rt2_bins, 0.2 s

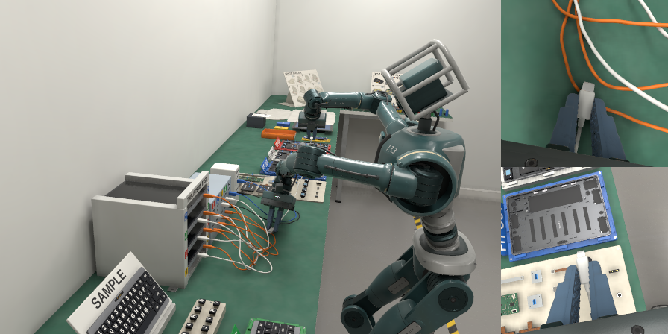R 400 -481 1044, 0 -51 -86, -100 -1 1, 11. L 477 23 837, 10 48 -87, 98 -22 -1, 15. Base. Camera 276 1489 1544, 18 -93 -31, -98 -20 4

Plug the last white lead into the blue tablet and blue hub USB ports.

0 129 131 127 129 128 130 255 128 128 131 128 128 124 255 128 128 128
